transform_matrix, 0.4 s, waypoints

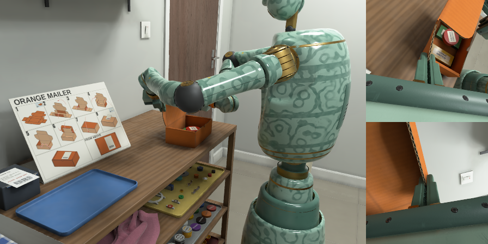R 516 -31 203, 99 3 11, -11 0 99, 2. L 537 155 171, 14 -70 -70, -94 -32 13, 2. Base. Camera -104 1320 535, 40 -86 -30, -90 -43 3
right matrix: -0.033 -0.105 0.994 0.516 0.999 -0.001 0.033 -0.031 -0.003 0.994 0.105 0.203; gripper: 0.002
left matrix: 0.319 -0.938 0.138 0.537 -0.642 -0.321 -0.697 0.155 0.698 0.134 -0.704 0.171; gripper: 0.002
base: 0.000 0.000 0.000

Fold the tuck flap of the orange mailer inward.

right matrix: -0.022 -0.393 0.919 0.522 1.000 0.006 0.027 -0.031 -0.016 0.919 0.393 0.186; gripper: 0.003
left matrix: 0.374 -0.915 0.152 0.536 -0.623 -0.369 -0.689 0.153 0.687 0.163 -0.708 0.171; gripper: 0.003
